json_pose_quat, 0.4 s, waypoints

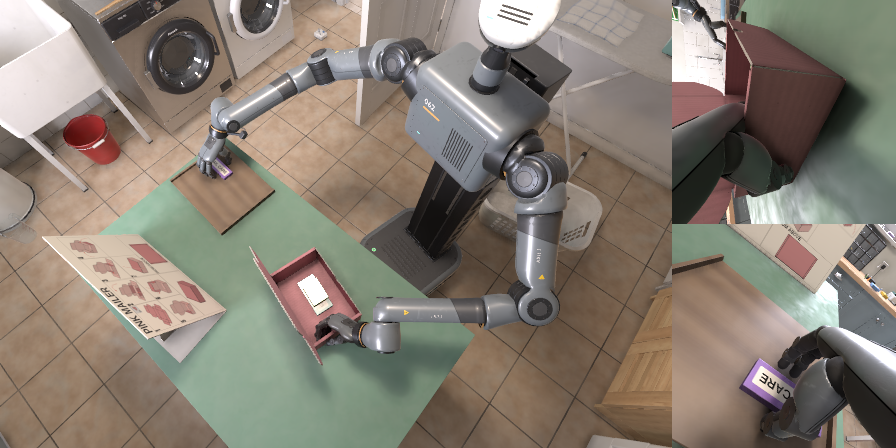R 591 -539 24, -1 1 -100, 99 17 -1, 57, tips 17 10 124, 27 84 125, 6 84 124, -16 85 121. L 624 180 27, 63 3 -77, 4 100 6, 4, tips 13 -41 122, 25 -61 123, 6 -61 124, -14 -60 121. Base. Camera 687 313 1124, -25 -35 -91, -80 59 -1
{"right": {"position": [0.591, -0.539, 0.024], "rotation": [0.007, -0.645, -0.764, -0.002], "gripper": 0.057, "thumb": [0.017, 0.010, 0.124], "index": [0.027, 0.084, 0.125], "middle": [0.006, 0.084, 0.124], "ring": [-0.016, 0.085, 0.121]}, "left": {"position": [0.624, 0.180, 0.027], "rotation": [0.336, 0.027, 0.941, 0.023], "gripper": 0.004, "thumb": [0.013, -0.041, 0.122], "index": [0.025, -0.061, 0.123], "middle": [0.006, -0.061, 0.124], "ring": [-0.014, -0.060, 0.121]}, "base": [0.000, 0.000, 0.000]}

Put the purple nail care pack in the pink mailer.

{"right": {"position": [0.592, -0.539, 0.023], "rotation": [0.007, -0.645, -0.764, -0.001], "gripper": 0.049, "thumb": [0.017, 0.014, 0.124], "index": [0.027, 0.079, 0.125], "middle": [0.006, 0.079, 0.125], "ring": [-0.016, 0.080, 0.121]}, "left": {"position": [0.624, 0.181, 0.018], "rotation": [0.332, 0.028, 0.942, 0.024], "gripper": 0.000, "thumb": [0.020, -0.068, 0.109], "index": [0.024, -0.047, 0.118], "middle": [0.006, -0.053, 0.121], "ring": [-0.014, -0.056, 0.119]}}
